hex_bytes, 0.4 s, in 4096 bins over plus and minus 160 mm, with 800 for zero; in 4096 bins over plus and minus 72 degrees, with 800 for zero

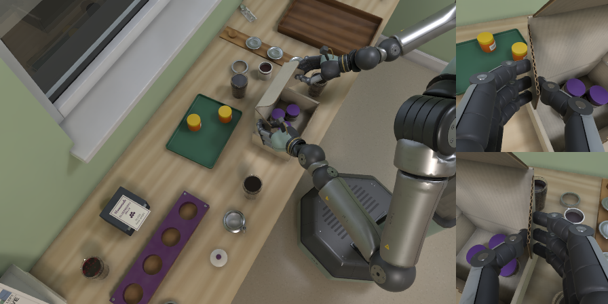R 251 1106 811, -86 50 10, 12 1 99, 0, tips 0 -9 144, 23 9 147, 0 7 146, -23 6 146. L 123 1108 601, -49 51 71, 83 1 56, 0, tips 0 10 145, 23 -9 147, 0 -7 147, -23 -4 146. Base. Camera 1288, 0 91 42, 100 0 0

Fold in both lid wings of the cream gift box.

81273C83268681C8D5FF180080080080080080080080080080080581080F8C8833972815729FFF80080080080080080080080D7FB8007F480F800800800
